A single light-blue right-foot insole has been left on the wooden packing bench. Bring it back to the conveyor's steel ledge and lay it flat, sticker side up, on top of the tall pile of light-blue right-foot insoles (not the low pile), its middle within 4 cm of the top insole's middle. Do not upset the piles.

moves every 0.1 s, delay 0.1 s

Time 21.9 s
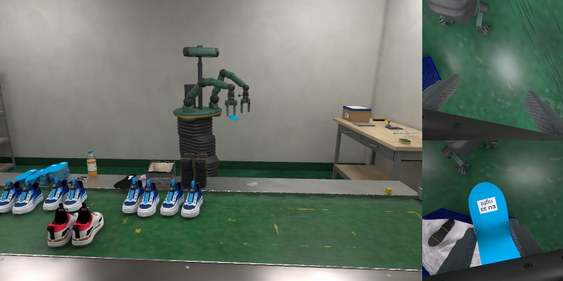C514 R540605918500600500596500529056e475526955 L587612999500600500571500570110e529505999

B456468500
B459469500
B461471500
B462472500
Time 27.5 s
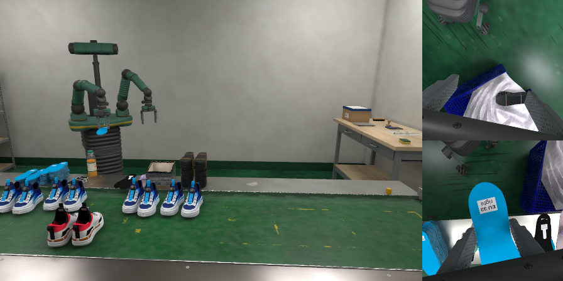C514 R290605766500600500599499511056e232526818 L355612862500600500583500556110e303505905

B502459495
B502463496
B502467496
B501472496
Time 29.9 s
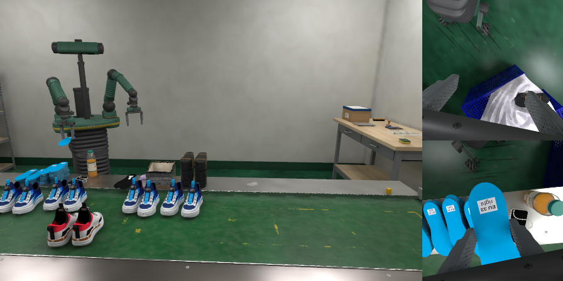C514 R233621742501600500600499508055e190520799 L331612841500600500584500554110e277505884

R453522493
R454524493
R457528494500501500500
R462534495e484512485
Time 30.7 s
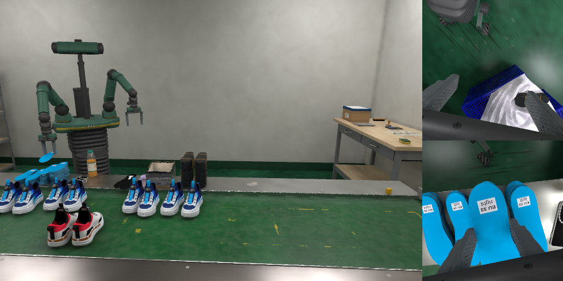C514 R201649737501600501600499507055e176526790 L331612841500600500584500554110e277505884

R494538500e503522483
R498531501e504519486
R500524501e504516489
R500516501e503512493
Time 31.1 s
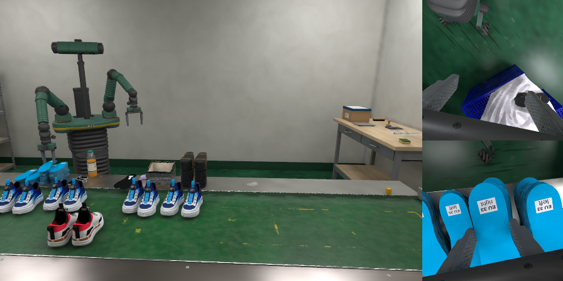C514 R198665736500600501600499507055e177536782 L331612841500600500584500554110e277505884

R500510501e502508496
R500504501e502505498
Re501502499
hold
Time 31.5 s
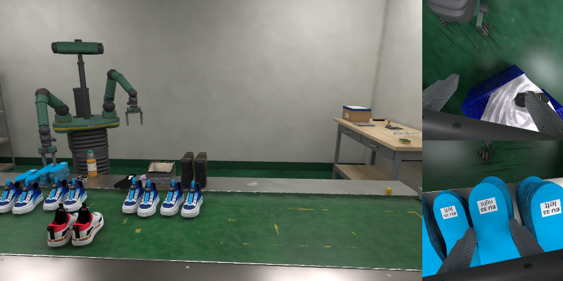C514 R198670736500600500600499507055e178539780 L331612841500600500584500554110e277505884

hold
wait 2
R501498501
hold
hold
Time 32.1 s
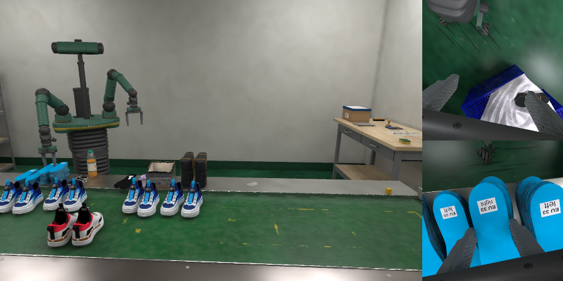C514 R199670736500600500600499507055e178539780 L331612841500600500584500554110e277505884

hold
R501499501
R503500500499500501500
R504501499
R503501499
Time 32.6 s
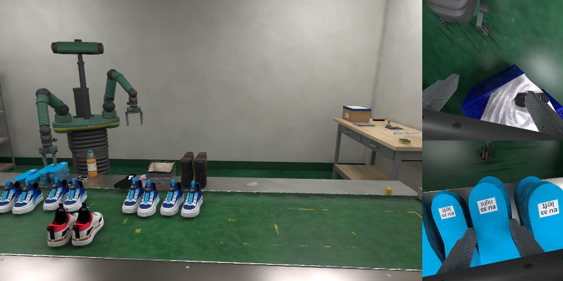C514 R200670736500600500600500507055e179540780 L331612841500600500584500554110e277505884

R501501500
R500502501
R500502501
R500502501
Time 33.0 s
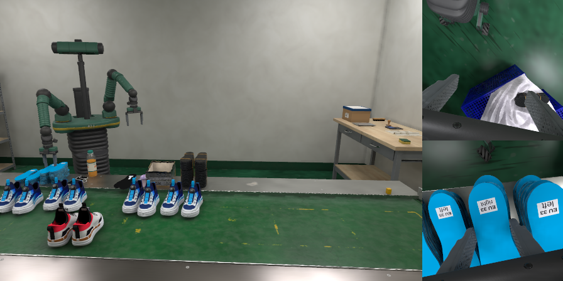C514 R200671736500600500600500507055e180541780 L331612841500600500584500554110e277505884

R500503501
R500498501
hold
hold
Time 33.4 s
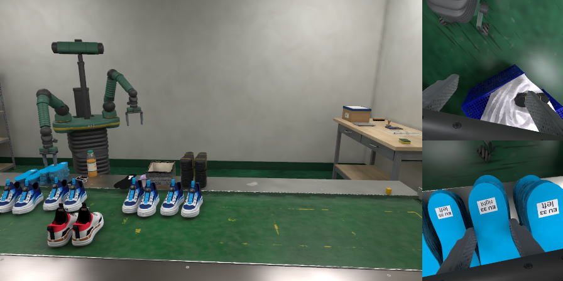C514 R200671736500600500600500507055e180541779 L331612841500600500584500554110e277505884

hold
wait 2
R499498501
R500497501
hold
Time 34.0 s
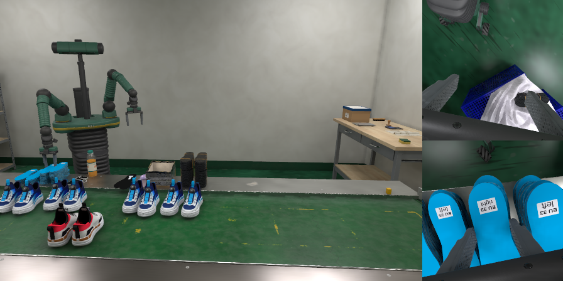C514 R200671736500600500600500507055e180541780 L331612841500600500584500554110e277505884

R500498501
hold
hold
R499498501500500500512
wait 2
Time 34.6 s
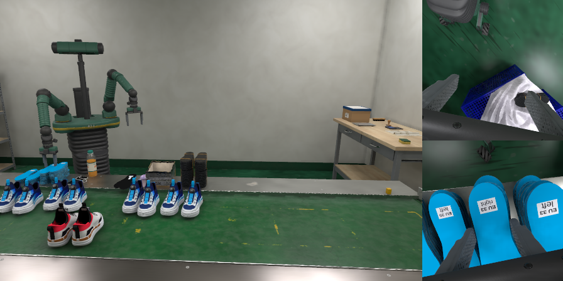C514 R200671736500600500600501507065e180540780 L331612841500600500584500554110e277505884

hold
R500495501
R500488501
R500478501
R500467501
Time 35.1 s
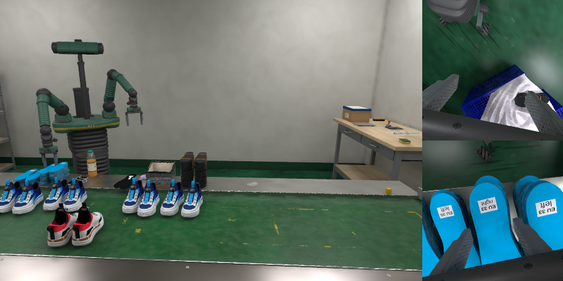C514 R200669736500600500600500507067e180539780 L331612841500600500584500554110e277505884

R500457503
R499449507
R499445512
R499445517
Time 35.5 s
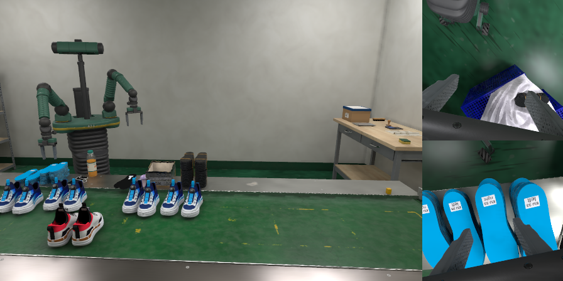C514 R200652737500600499600500507067e178528788 L331612841500600500584500554110e277505884

R498451518
R499461517
R499475512
R499489506
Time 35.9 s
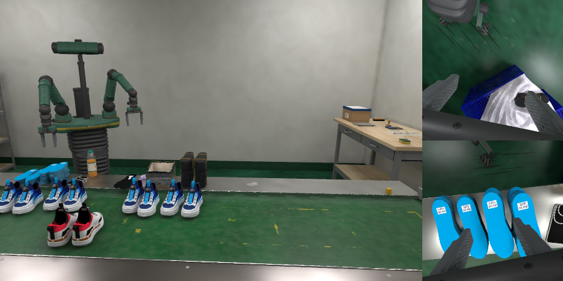C514 R200632743500600499600500507067e176516801 L331612842500600500584500554110e277505884

hold
hold
hold
hold
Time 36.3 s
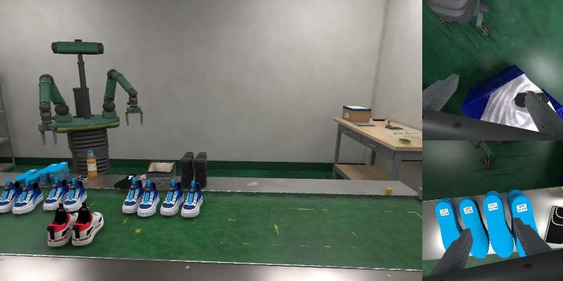C514 R200630744500600500600500507067e175514803 L331612841500600500584500554110e277505884

hold
R499498501
hold
hold
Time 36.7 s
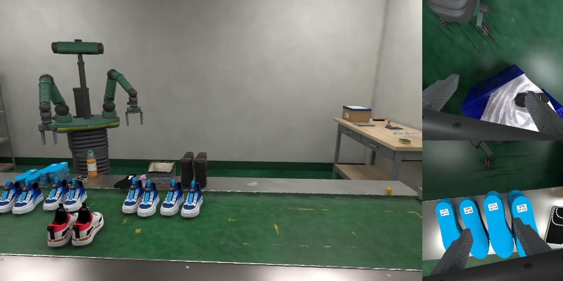C514 R199630745500600500600500507067e175514803 L331612841500600500584500554110e277505884

hold
hold
hold
hold
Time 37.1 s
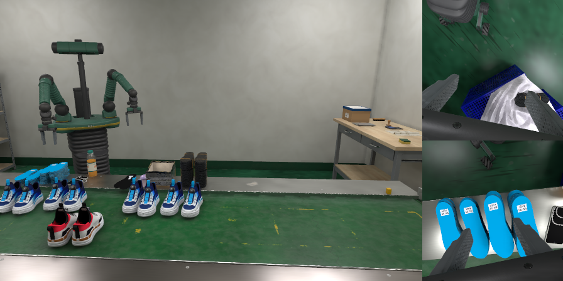C514 R199630744500600500600500507067e175514803 L331612841500600500584500554110e277505884

hold
hold
hold
hold
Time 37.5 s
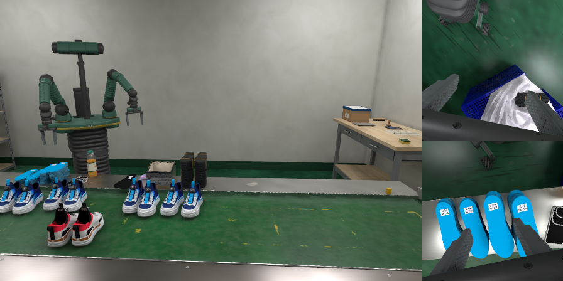C514 R199630744500600500600500507067e175514803 L331612841500600500584500554110e277505884

done
